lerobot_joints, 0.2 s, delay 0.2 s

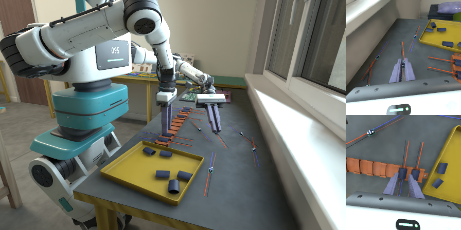R joints 113 -11 -116 98 -69 59 97, 315 95 46, 0 0 -100, 1 -100 0, 36. L joints 73 60 -90 103 -71 34 -40, 523 130 62, 32 -70 -64, -91 -42 0, 11. Torso joints 280. Base. Camera 545 -613 378, -26 90 -34, 96 29 3
{"right_j1.pos": 113.0, "right_j2.pos": -10.8, "right_j3.pos": -116.0, "right_j4.pos": 98.3, "right_j5.pos": -68.5, "right_j6.pos": 58.6, "right_j7.pos": 97.0, "right_grip.pos": 28, "left_j1.pos": 73.4, "left_j2.pos": 59.7, "left_j3.pos": -90.0, "left_j4.pos": 102.6, "left_j5.pos": -71.4, "left_j6.pos": 33.6, "left_j7.pos": -39.8, "left_grip.pos": 8, "t1.pos": 279.9, "forward.pos": 0.0, "left.pos": 0.0, "turn_left.pos": 0.0}

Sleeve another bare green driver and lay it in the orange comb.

{"right_j1.pos": 115.4, "right_j2.pos": 3.8, "right_j3.pos": -119.5, "right_j4.pos": 109.6, "right_j5.pos": -72.0, "right_j6.pos": 57.3, "right_j7.pos": 88.3, "right_grip.pos": 31, "left_j1.pos": 80.8, "left_j2.pos": 62.1, "left_j3.pos": -93.3, "left_j4.pos": 115.0, "left_j5.pos": -76.8, "left_j6.pos": 37.8, "left_j7.pos": -30.4, "left_grip.pos": 6, "t1.pos": 280.6, "forward.pos": 0.0, "left.pos": -0.1, "turn_left.pos": 0.0}
